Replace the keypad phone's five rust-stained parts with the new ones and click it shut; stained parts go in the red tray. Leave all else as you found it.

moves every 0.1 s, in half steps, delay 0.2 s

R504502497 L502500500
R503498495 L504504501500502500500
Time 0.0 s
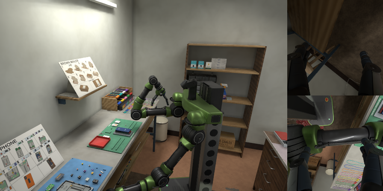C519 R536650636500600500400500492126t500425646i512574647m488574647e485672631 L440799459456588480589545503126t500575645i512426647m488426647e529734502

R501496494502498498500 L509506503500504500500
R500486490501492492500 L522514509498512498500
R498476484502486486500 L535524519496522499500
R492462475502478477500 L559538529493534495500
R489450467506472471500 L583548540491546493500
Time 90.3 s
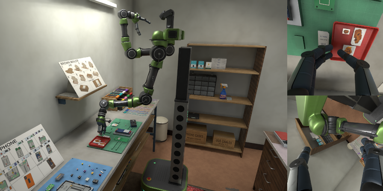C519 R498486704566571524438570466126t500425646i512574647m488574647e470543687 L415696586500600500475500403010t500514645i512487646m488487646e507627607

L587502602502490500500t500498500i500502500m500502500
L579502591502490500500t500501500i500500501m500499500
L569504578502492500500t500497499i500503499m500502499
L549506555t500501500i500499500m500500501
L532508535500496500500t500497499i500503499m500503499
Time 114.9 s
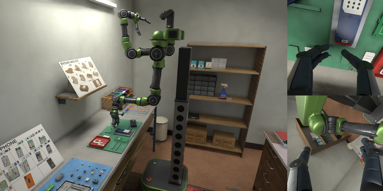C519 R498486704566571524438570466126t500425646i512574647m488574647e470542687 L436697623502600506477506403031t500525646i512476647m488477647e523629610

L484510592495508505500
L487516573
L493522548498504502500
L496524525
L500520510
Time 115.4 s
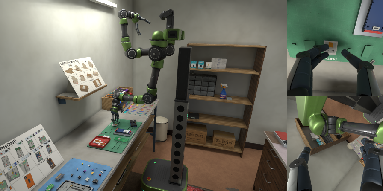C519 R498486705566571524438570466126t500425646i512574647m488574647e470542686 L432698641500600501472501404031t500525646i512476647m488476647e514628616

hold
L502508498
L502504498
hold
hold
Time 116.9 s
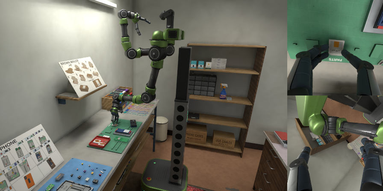C519 R498486704566571524438570466126t500425646i512574647m488574647e470542686 L431702646499600500471500404031t500525646i512476647m488476647e511627618

L501518496
L502516498
hold
L502506498
hold
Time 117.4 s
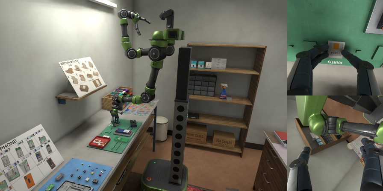C519 R498486704566571524438570466126t500425646i512574647m488574647e470542686 L431705646500600500471500404031t500525646i512476647m488476647e510627619

Lt500495500i500504500m500504500
Lt500494500i500505500m500505500
Li500505500m500505500
Lt500499500i500502500m500501500
Lt500495498i500503499m500503499
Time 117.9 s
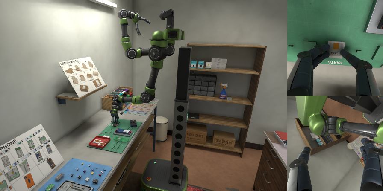C519 R498486704566571524438570466126t500425646i512574647m488574647e470542686 L430705646500600500471500404026t500522646i512479647m488478647e510627619

Lt500491497i500506498m500506498
Lt500488495i500508497m500508497
L502500498t500488496
L502498498
L502492498
L501486496
L503484495
L503486495
L502490498
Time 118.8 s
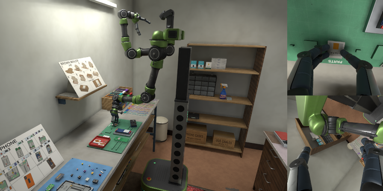C519 R498486705566571524438570466126t500425646i512574647m488574647e470542686 L430704646500600500471500404026t500522646i512478647m488478647e510627619

hold
L502498498
hold
hold
hold
L506496489
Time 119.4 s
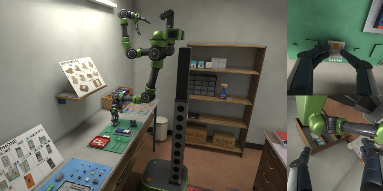C519 R498486705566571524438570466126t500425646i512574647m488574647e470542686 L430702646500600500471500404026t500522646i512478647m488478647e511627619

L513490478500500502500
L523482456
L536478434499500504500
L547478414
L555484398497500505500
L560490391497500505500
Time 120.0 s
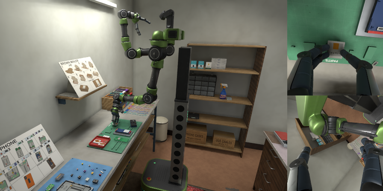C519 R498486705566571524438570466126t500425646i512574647m488574647e470542686 L432700642499600500471500404026t500522646i512478647m488478647e516628615

L559496389497500505500
L555500398497500505500
L547504412497498505500
L536506436
L524508458
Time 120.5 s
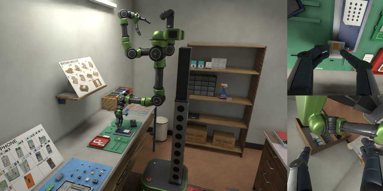C519 R498486704566571524438570466126t500425646i512574647m488574647e470542687 L444697620496600498471497404026t500522646i512478647m488478647e534629607

L513506478498500502500
L506506489
L503504493
hold
hold
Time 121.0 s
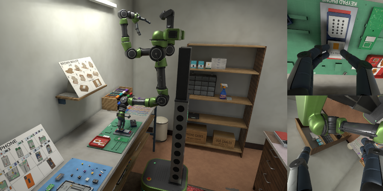C519 R498486704566571524438570466126t500425646i512574647m488574647e470543687 L449698612494600497472495404026t500522646i512478647m488478647e541628605

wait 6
L500504498
L500508498
L500510498
L500512498
hold
L504504497
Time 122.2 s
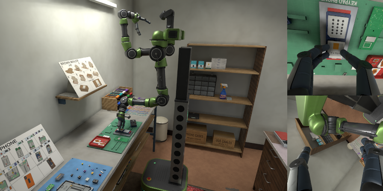C519 R498486704566571524438570466126t500425646i512574647m488574647e470542687 L449699612494600497472495404026t500522646i512478647m488478647e541628605

L506502499
L508502501
L506504499503500495500
L504504497505500493500
L502506498506500489500
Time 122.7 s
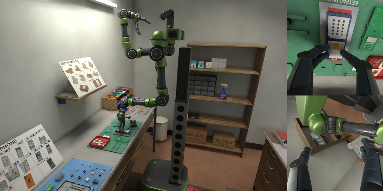C519 R498486704566571524438570466126t500425646i512574647m488574647e470542687 L449700612494600497472495404026t500522646i512478647m488478647e541628605

L499506496506500489500
L499506496505500491500
hold
hold
hold
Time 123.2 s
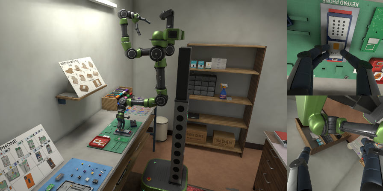C519 R498486704566571524438570466126t500425646i512574647m488574647e470542687 L449700612500600500471500404026t500522646i512479647m488478647e538629606

hold
hold
hold
hold
hold
L499504496
hold
hold
hold
L502504498
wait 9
L502502498
Lt500492497i500506498m500506498
Lt500499499i500501499m500501499
Lt500503500i500498500m500498500
Lt500504500
Lt500504500i500497500
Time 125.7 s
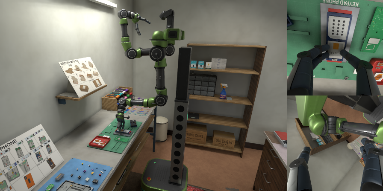C519 R498486704566571524438570466126t500425646i512574647m488574647e470543687 L449701612501600500471501404027t500522645i512478646m488478646e538629606

Lt500504500i500499500
Lt500501500
L501500496
L501496496t500499500
L501492494t500502500i500497500m500497500
L503488483
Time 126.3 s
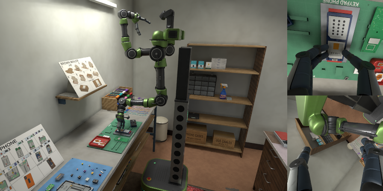C519 R498486704566571524438570466126t500425646i512574647m488574647e470542687 L449701612501600500471501404033t500526645i512476646m488476647e538629606

L507484467m500497500
L512486437
L514490411
L517496390
L518502382498502502500
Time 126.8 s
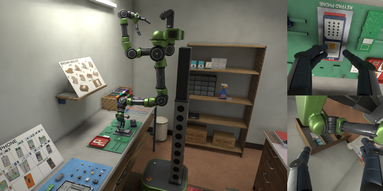C519 R498486705566571524438570466126t500425646i512574647m488574647e470542687 L449698608501600501471501404038t500528645i512473647m488473647e540629606

L519512390
L516520408
L510526438
L507526465
L503522481
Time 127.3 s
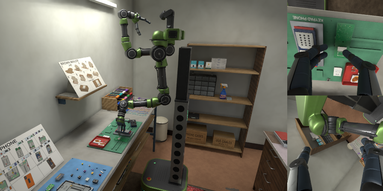C519 R498486704566571524438570466126t500425646i512574647m488574647e470542687 L452698589500600501471501404038t500528645i512473646m488473647e544628610

L503514491
hold
hold
L502504498
hold
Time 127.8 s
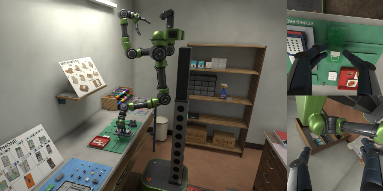C519 R498486704566571524438570466126t500425646i512574647m488574647e470542687 L453702583500600500471500404038t500528645i512473646m488473647e544628611

hold
hold
L501502496
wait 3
L501506496
L499508496
L499514496
L500516498
L502520498
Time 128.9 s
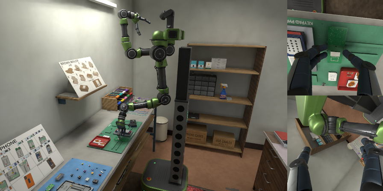C519 R498486704566571524438570466126t500425646i512574647m488574647e470542687 L453703583500600500471500404038t500528645i512473646m488473647e543628611

L502520498
L501516496
hold
hold
hold
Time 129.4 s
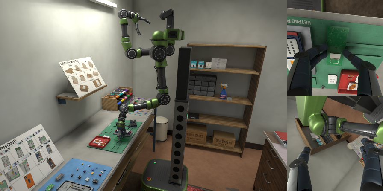C519 R498486704566571524438570466126t500425646i512574647m488574647e470542687 L453706583500600500471500404038t500528645i512473646m488473647e542628611

Lt500496500i500504500m500504500
Lt500495500i500505500m500505500
Li500500501m500501500
Lt500495500i500498500
Lt500497499i500503499m500503499
